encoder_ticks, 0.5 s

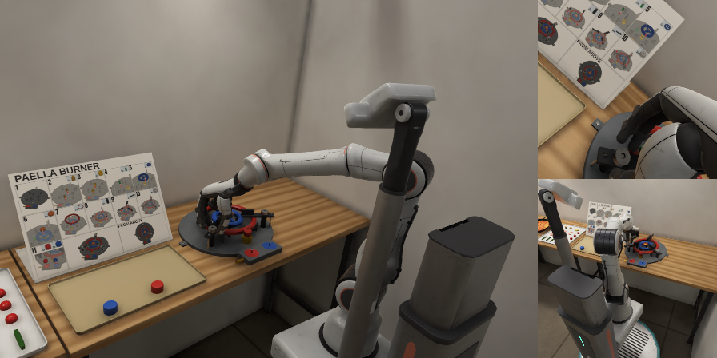R joints -22 -13 123 -16 35 1, 524 201 85, 4 1 -100, 95 29 4, 38, tips 20 37 176, 34 96 178, 9 95 177, -14 57 85, -31 57 77. Torso joints 301. Base. Camera -479 796 760, 72 -57 -39, -58 -81 12
1793,1904,3446,1869,2450,2057,38,20,37,176,34,96,178,9,95,177,-14,57,85,-31,57,77,301,0,0,2048

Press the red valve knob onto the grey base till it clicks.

1787,1893,3422,1870,2492,2029,44,22,33,177,34,100,178,9,100,178,-14,57,94,-30,56,84,301,0,0,2048
